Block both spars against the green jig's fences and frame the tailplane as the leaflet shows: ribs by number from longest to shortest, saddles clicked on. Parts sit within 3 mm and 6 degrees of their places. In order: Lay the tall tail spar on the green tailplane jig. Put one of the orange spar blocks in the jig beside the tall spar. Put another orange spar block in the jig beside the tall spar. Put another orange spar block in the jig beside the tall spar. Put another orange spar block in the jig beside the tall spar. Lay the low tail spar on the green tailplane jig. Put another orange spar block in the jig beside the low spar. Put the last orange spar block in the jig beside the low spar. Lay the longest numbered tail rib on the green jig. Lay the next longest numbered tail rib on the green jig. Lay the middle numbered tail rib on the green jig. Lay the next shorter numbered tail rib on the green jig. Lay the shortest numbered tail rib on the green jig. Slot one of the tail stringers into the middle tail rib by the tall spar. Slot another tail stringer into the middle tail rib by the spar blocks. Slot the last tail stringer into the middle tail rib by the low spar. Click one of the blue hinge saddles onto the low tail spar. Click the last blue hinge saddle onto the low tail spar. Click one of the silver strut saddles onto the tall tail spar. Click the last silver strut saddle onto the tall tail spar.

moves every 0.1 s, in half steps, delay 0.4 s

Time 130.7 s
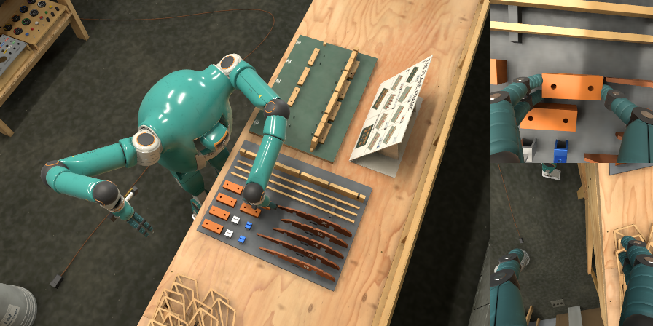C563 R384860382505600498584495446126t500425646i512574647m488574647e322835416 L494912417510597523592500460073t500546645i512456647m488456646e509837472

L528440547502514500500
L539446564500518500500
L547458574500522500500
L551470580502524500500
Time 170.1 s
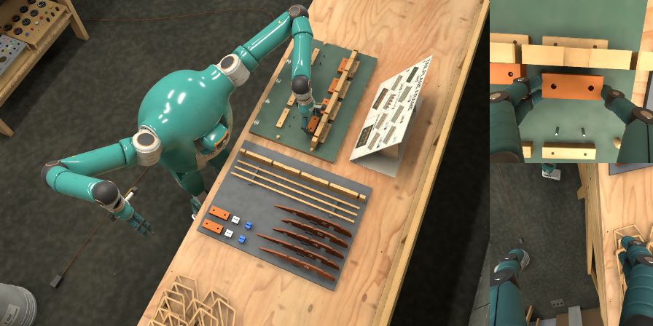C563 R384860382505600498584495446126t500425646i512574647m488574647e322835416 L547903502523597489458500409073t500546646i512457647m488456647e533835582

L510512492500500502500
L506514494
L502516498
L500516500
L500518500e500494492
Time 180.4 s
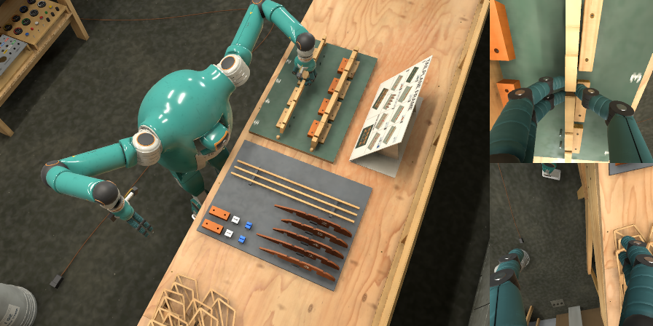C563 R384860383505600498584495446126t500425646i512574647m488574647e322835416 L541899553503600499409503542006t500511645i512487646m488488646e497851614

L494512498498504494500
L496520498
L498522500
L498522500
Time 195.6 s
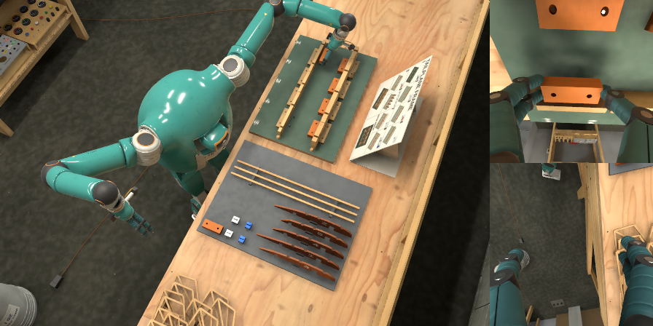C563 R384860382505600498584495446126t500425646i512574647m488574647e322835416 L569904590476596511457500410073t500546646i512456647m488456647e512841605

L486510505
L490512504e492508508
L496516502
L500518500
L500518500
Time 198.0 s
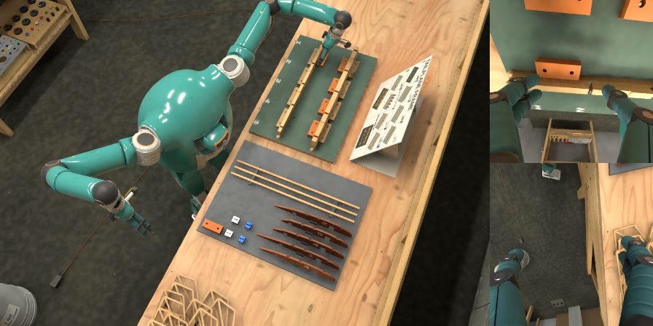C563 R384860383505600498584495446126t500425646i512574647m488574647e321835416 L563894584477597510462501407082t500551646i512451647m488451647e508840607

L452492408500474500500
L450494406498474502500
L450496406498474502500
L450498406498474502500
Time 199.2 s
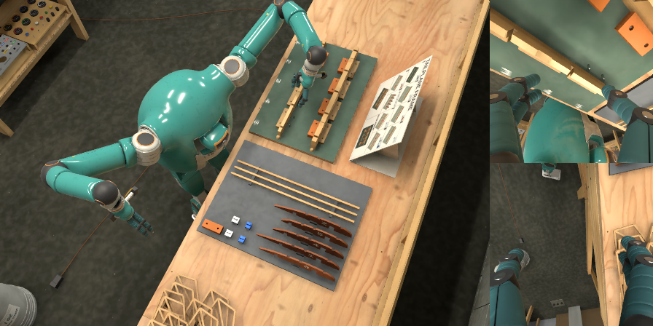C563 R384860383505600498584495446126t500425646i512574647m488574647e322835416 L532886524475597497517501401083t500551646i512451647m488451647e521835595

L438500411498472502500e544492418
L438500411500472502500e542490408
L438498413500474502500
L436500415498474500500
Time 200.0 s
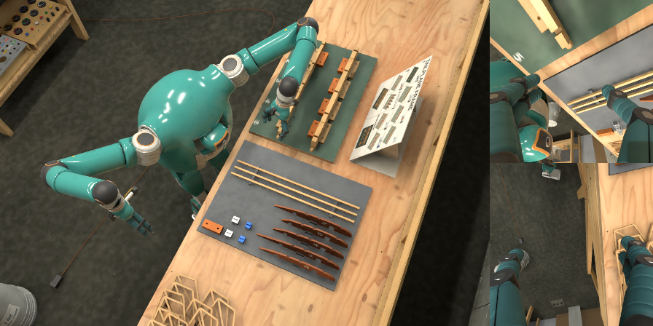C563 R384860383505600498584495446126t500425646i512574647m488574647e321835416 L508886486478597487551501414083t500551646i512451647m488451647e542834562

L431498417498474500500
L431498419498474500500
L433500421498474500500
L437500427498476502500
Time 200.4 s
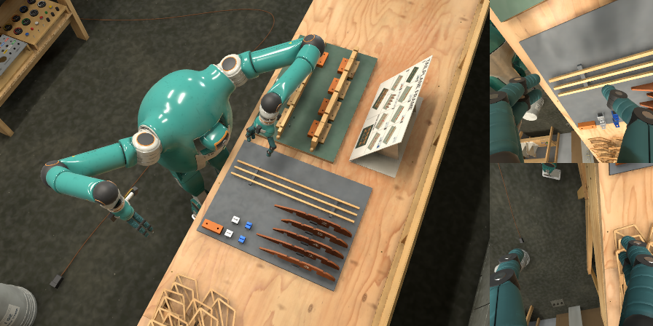C563 R384860382505600498584495446126t500425646i512574647m488574647e322835416 L492886465481597483569501428083t500551646i512451647m488451647e544831537

L443500436500480502500
L454502446500484500500
L464506456498486500500
L475508471498490500500
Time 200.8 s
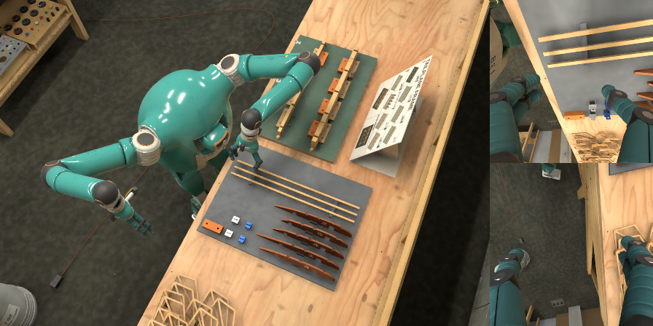C563 R384860382505600498584495446126t500425646i512574647m488574647e322835416 L477886447485597479582500443083t500551646i512451647m488451647e537826512

L485510483
L492506494498498500500
L500502498
hold
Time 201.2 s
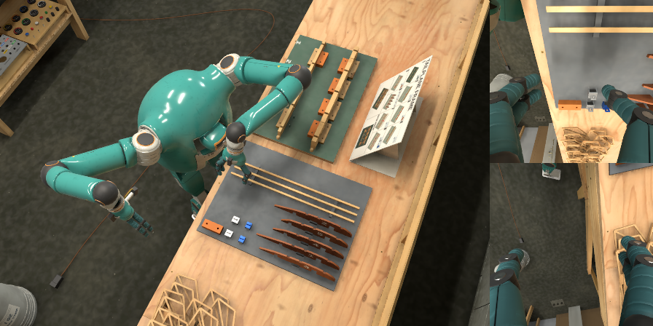C563 R384860382505600498584495446126t500425646i512574647m488574647e322835416 L468886435488597478588501453083t500551646i512451647m488451647e528824498

hold
L500500500
B501496500
B502491501
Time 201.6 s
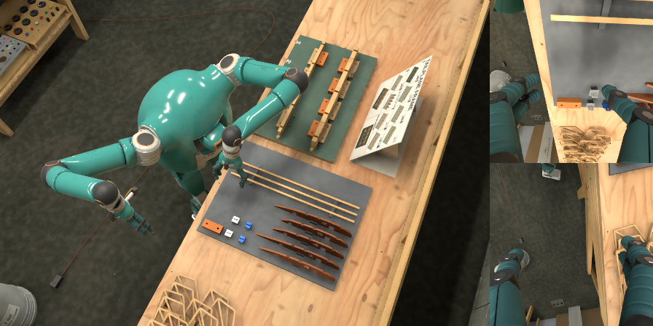C563 R384860382505600498584495446126t500425646i512574647m488574647e321835416 L465888432489596476590500457083t500551646i512451647m488451647e526824495

B504485501
L498500496502500500500 B506479501
B508473501
B509469502
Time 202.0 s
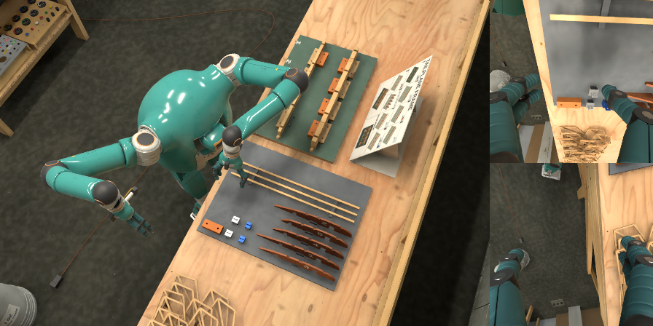C563 R384860382505600498584495446126t500425646i512574647m488574647e321835415 L465888431489596476590500457083t500551646i512451647m488451647e526824494

B509467502
B510466502
L498500500 B510466501
B509467501
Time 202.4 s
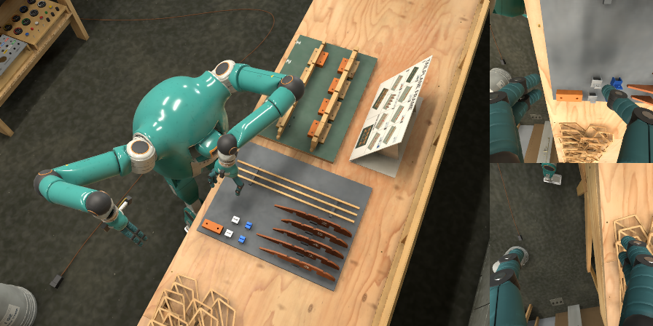C563 R379860373505600498584495446126t500425646i512574647m488574647e317835407 L460888422489597477590500457083t500551646i512451647m488451647e522824487

B508470502
B508473502
B507477501
B505482501
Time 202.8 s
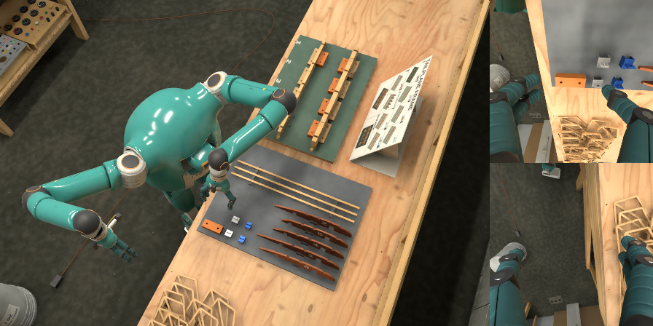C563 R373860360505600498584495446126t500425646i512574647m488574647e311835393 L454888410489597477590500457083t500551646i512451647m488451647e515824474

B503489501
B501495500
hold
hold
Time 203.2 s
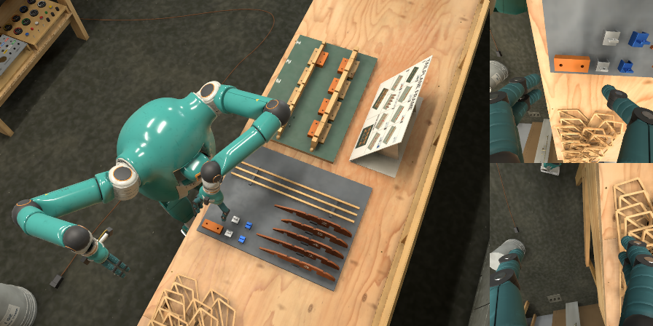C563 R368860348505600499584495447126t500425646i512574647m488574647e305835381 L448888399489597477591500458083t500551646i512451647m488451647e509824463

hold
hold
L504512494
L510524492
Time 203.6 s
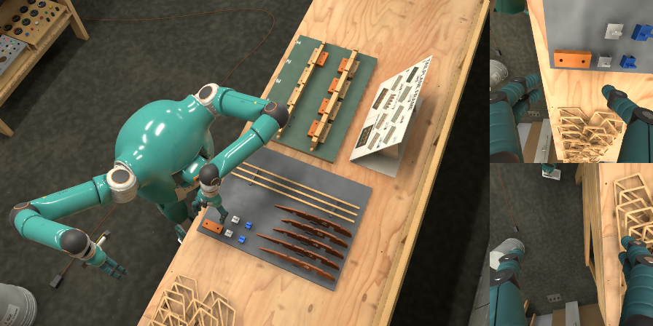C563 R366860346505600499584495447126t500425646i512574647m488574647e304835378 L447888396489597477591500458083t500551646i512451647m488451647e507824460

L506536496
L500542500
L496542502
L494544504
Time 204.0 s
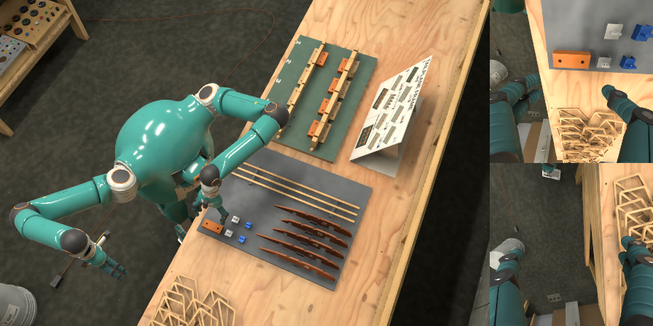C563 R366860346505600498584495447126t500425646i512574647m488574647e304835378 L448889396489597477591500458083t500551646i512451647m488451647e508824460

L496544502
L496542502
L496542502
L496540502
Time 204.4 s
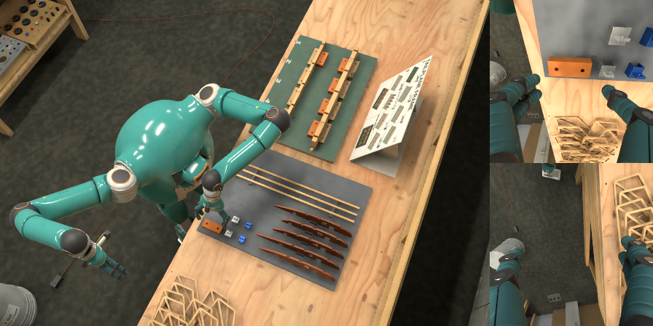C563 R367860346505600498584495447126t500425646i512574647m488574647e304835378 L448897395489597477591500458083t500551646i512451647m488451647e509828458

L498534502
L498524502
L498514502
hold
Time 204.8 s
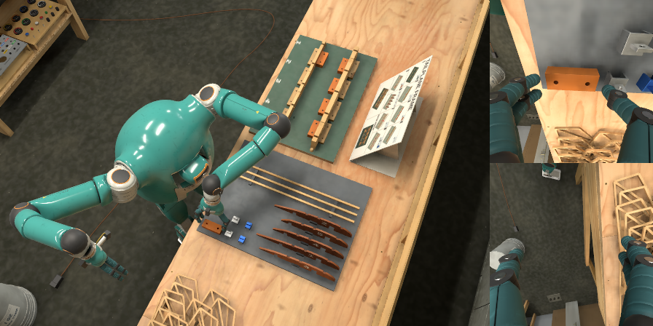C563 R367860346505600498584495447126t500425646i512574647m488574647e304835378 L447908396489597477591500458083t500551646i512451647m488451647e509833456

L500500500
hold
Lt500494500i500503500m500503500
L500500502t500493500i500504500
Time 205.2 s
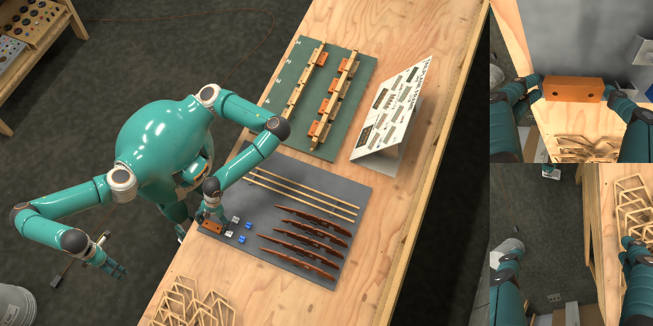C563 R367860346505600498584495447126t500425646i512574647m488574647e304835378 L446912396489597477591500458083t500551646i512451647m488451647e509836454

Lt500495500i500504500
L500500502t500503500i500504500m500504500
Li500499500
hold
L500498500t500490499i500507499m500506499
L500492500t500477497i500517498m500514498
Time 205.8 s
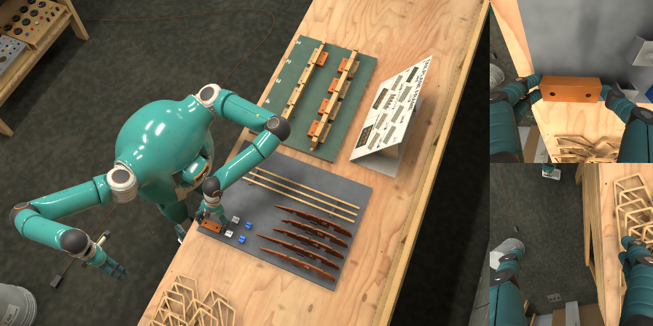C563 R367860346505600498584495447126t500425646i512574647m488574647e304835378 L446912397489597477591500458076t500546646i512453647m488453647e509836454

L502482502t500469495i500523497m500522497
L506468506t500472495m500521497
L511454514500506500500t500474496
L527448531500514502500t500478497i500518498m500517498e524474549
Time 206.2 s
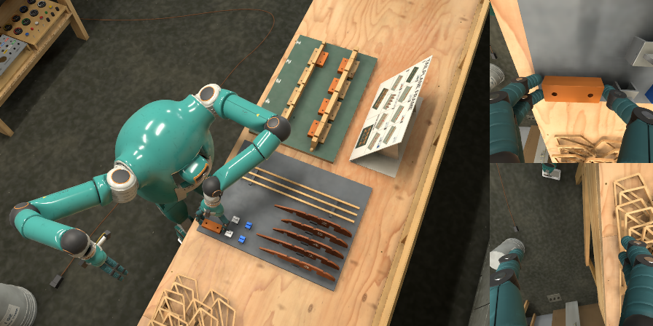C563 R367860346505600498584495447126t500425646i512574647m488574647e304835378 L446912397489597477591500458076t500548646i512454647m488456647e509836454

L544450550502522500500t500481498i500516499m500515499
L557460564500526500500t500483498i500514499m500513499
L563470571500530500500t500484499m500514499
L565480575502532500500t500485499i500513499
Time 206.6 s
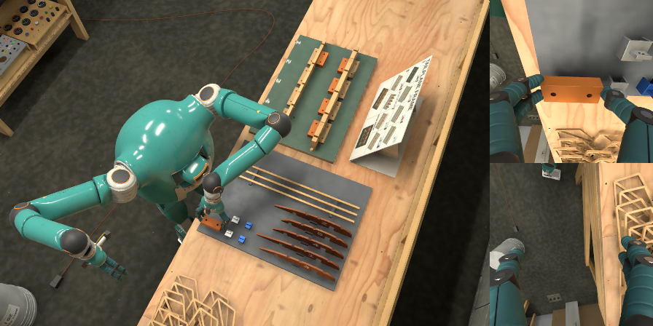C563 R366860346505600498584495447126t500425646i512574647m488574647e304835378 L447905398488597477590500456072t500545645i512456646m488456647e510833458

L565486575502534500500m500513499
L567492577500534500500
L569496581500534500500e517514613
L569498583502534500500e507510612
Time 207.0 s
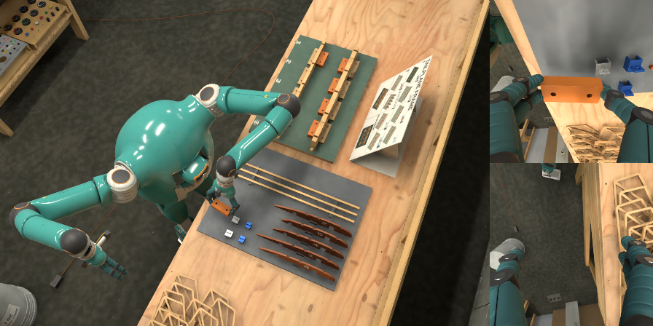C563 R367860346505600499584495447126t500425646i512574647m488574647e304835378 L459896412484597479580500440072t500546645i512456646m488456647e520831476

L569498583502534500500
L569500583500536500500t500483498m500514498
L567500583500536498500
L567500583500536498500
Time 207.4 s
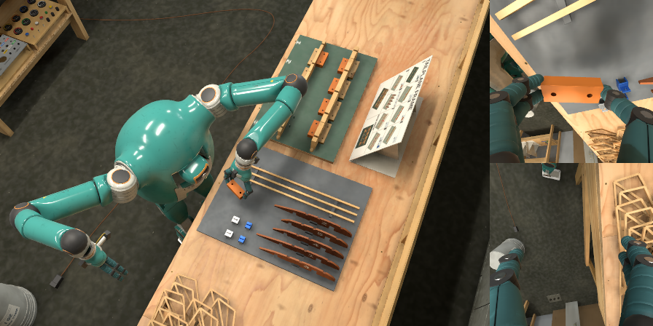C563 R367860346505600499584495447126t500425646i512574647m488574647e304835378 L473894429479596484562500422073t500546645i512456646m488456647e526834500

L566500585502536500500
L566500585502536500500
L564500585500536498500t500484498m500513499
L564500587500536498500
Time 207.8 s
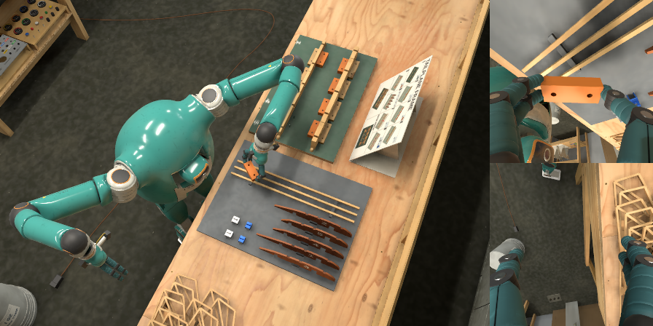C563 R367860346505600499585495447126t500425646i512574647m488574647e304835378 L488894448476596490540500408073t500546645i512456646m488456646e524837525

L562500587500536498500
L562500587500536500500t500485499i500512499
L562502587502536500500m500512499
L562502585502536498500
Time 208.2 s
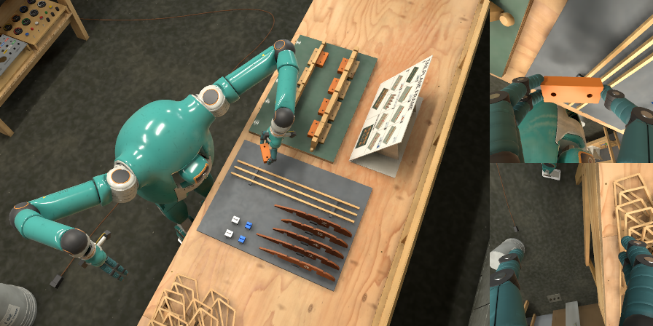C563 R367860346505600499584495447126t500425646i512574647m488574647e304835378 L500894464474596496517500402073t500546645i512456646m488456646e516838543

L561502583500534498500
L553508576500530498500
L545518568502528498500e481504519
L536528550502522500500
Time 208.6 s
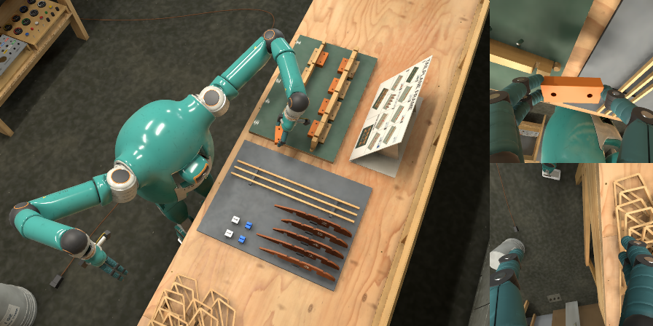C563 R366860346505600498584495447126t500425646i512574647m488574647e304835378 L515894487474596503487500401073t500546645i512456646m488456646e507837555

L525532533500514500500
L513530519500508498500
L504524506
L500514500
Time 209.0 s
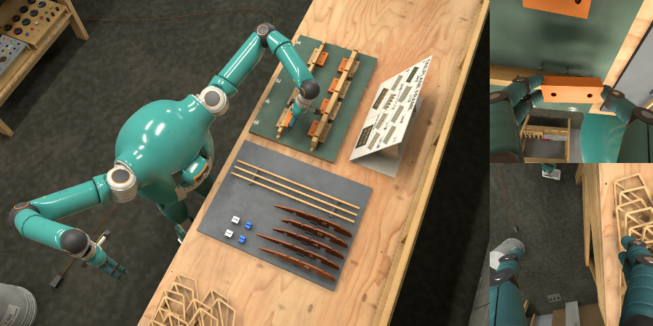C563 R366860346505600498584495447126t500425646i512574647m488574647e304835378 L527896504476597510465500406073t500546645i512456646m488456646e501836561

hold
hold
hold
L494504504
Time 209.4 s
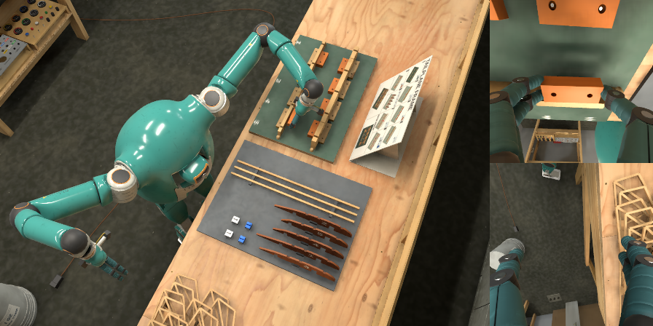C563 R366860346505600498584495447126t500425646i512574647m488574647e304835378 L530902509477597511458500409073t500546645i512456646m488456646e500837561

L488510505498502498500
L490512506498504498500
L494514504
L496516502
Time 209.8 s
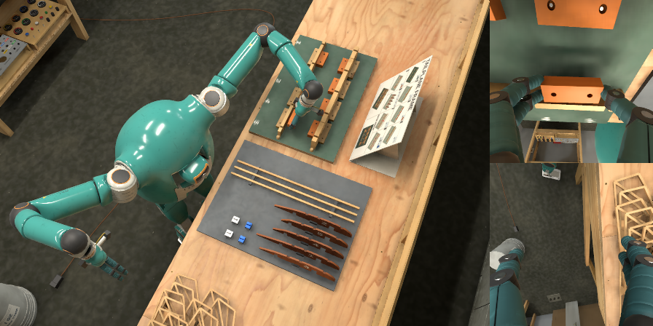C563 R367860346505600498584495447126t500425646i512574647m488574647e304835378 L530903509477597511458501409073t500546645i512456646m488456646e500837561

L498518502
L500518500
L500518500
hold
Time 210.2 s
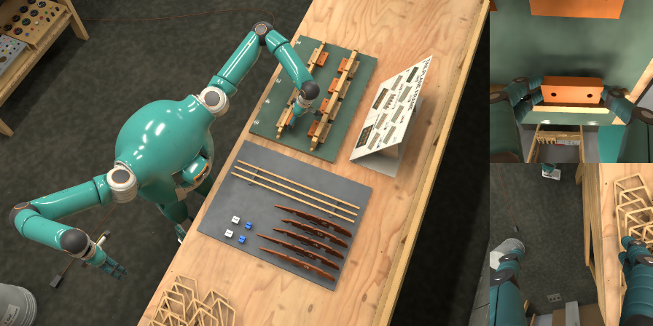C563 R366860346505600498584495447126t500425646i512574647m488574647e304835378 L528906510478597511456500410073t500546645i512456646m488456646e499836563

hold
L500502498t500489500i500509500m500509500
Lt500496500i500503500m500503500
L500500498t500501500i500499500m500499500
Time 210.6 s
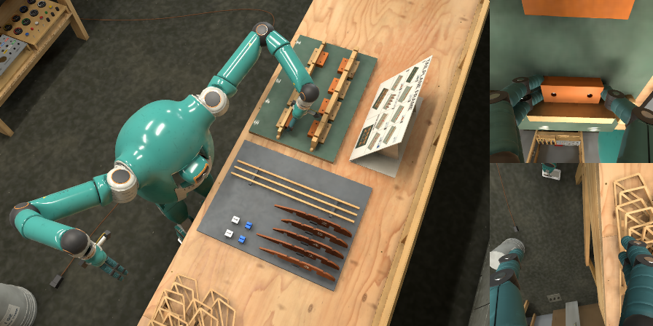C563 R367860346505600498584495447126t500425646i512574647m488574647e304835378 L528910510478597511457500410073t500546645i512456646m488456646e499836562

L500496498t500502500i500498500m500498500
L500484498t500503500i500497500m500497500
L500470498t500504500i500496500m500496500
L498470500t500504500i500495500m500494500
L498478502m500496500
L500488500
L502496500
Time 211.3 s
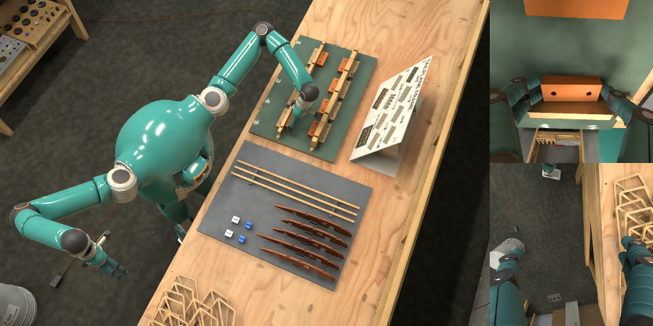C563 R367860346505600498585495447126t500425646i512574647m488574647e304835378 L528907509478597511456500410079t500549645i512453646m488453646e499836562

hold
hold
L499482484498500498500t500493500i500505500m500504500
L498464464498500494500t500486500i500513500m500512500
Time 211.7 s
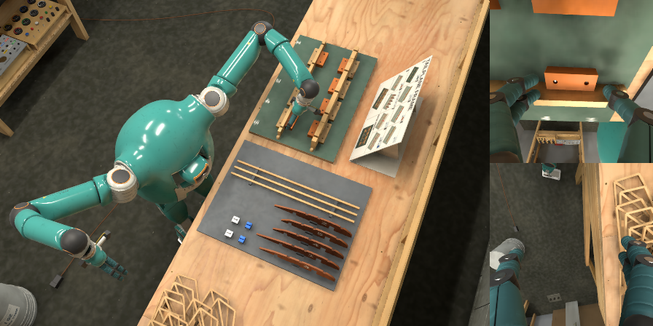C563 R366860346505600498584495447126t500425646i512574647m488574647e304835378 L528903509478597511457500410086t500552645i512449646m488449647e498836563

L497464436496500490500i500513500m500512500
L498472412495500488500t500493500i500512500m500512500
L496482400495500486500t500497500i500512500m500512500
L497490394493500484500t500494500i500512500m500512500
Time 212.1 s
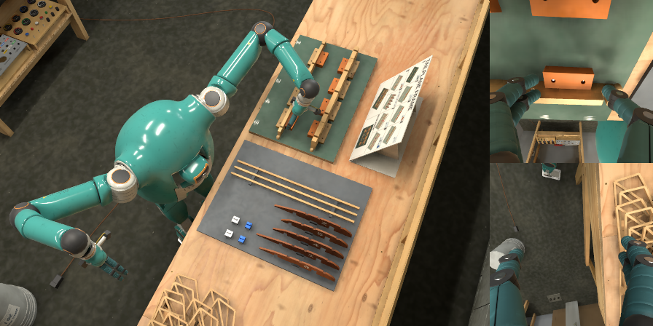C563 R367860346505600498584495447126t500425646i512574647m488574647e304835378 L528902508478597510457500410084t500551646i512449646m488450647e498836563

L497496392493500484500t500489500i500512500m500512500
L495498392493500486500t500488500i500512500m500512500e551504426
L497500392493498486500t500488500i500512500m500512500
L497498390493498484500t500488500i500505500m500505500
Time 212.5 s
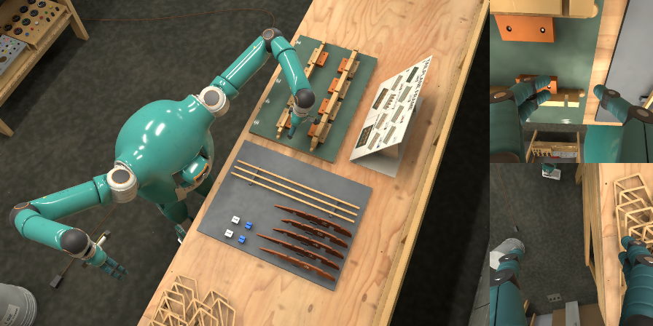C563 R367860346505600498584495447126t500425646i512574647m488574647e304835378 L528895491488599508457501410058t500539646i512465646m488464647e507837555

L497500390493500484500t500495500i500505500m500505500
L497500392493500484500t500494500i500503500m500504500
L497500392493500484500t500496499m500503499
L495500390493500482500t500488496i500508497m500509497
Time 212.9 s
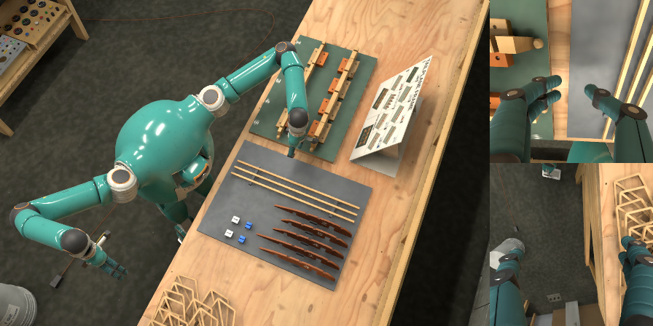C563 R367860346505600498584495447126t500425646i512574647m488574647e304835378 L528895464501600502458502409027t500525646i512481646m488480647e519838539

L495500390493500482500t500496499i500503499m500503499
L495502392493498484500t500492497i500506498m500506498
L497502392493498484500t500505502i500497502m500497502
L497500392493500484500t500505502m500496502e486498401
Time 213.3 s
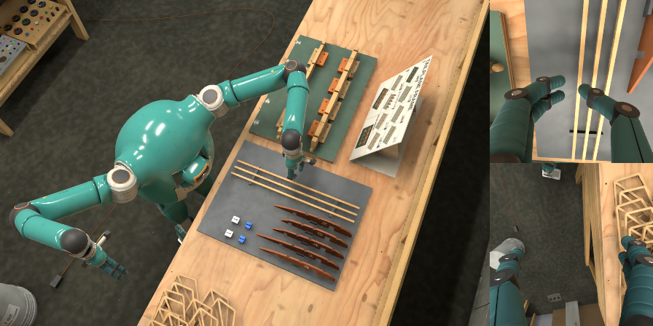C563 R367860346505600498584495447126t500425646i512574647m488574647e304835378 L527895440513599498458503409016t500517645i512484646m488484646e527840518

L497500392493500484500e480496405
L497500390491500482500
L495504392493500484500i500499500
L497500394493500484500
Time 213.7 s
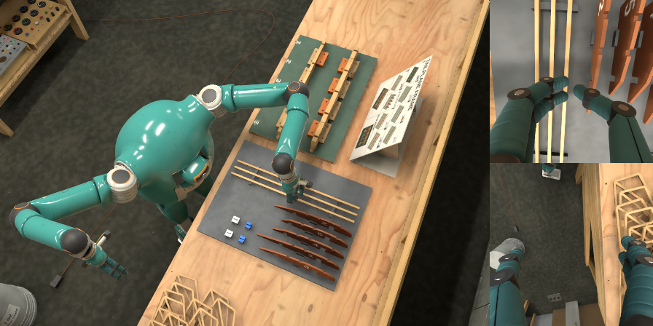C563 R367860346505600498584495447126t500425646i512574647m488574647e304835378 L527895415526596493459505409008t500513644i512487646m488488646e528841494

L498502402493500484500
L498502412495500486500
L499504428495500488500
L498508444494500490500
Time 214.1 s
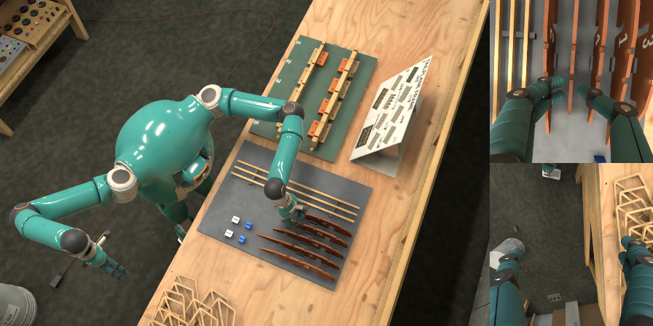C563 R367860346505600498584495447126t500425646i512574647m488574647e304835378 L527895391537592489460505408015t500516645i512485647m488485647e522842473

L500514464
L501516482
L502510494498500498500
hold
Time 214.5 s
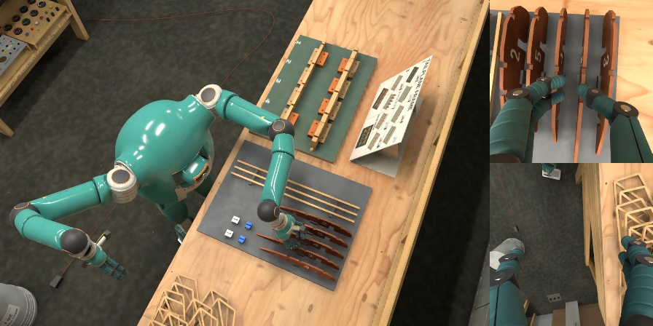C563 R366860346505600498584495447126t500425646i512574647m488574647e304835378 L527895374545588486461506408015t500516645i512485647m488485647e513843456

L500500500
hold
L500504500
L500514502
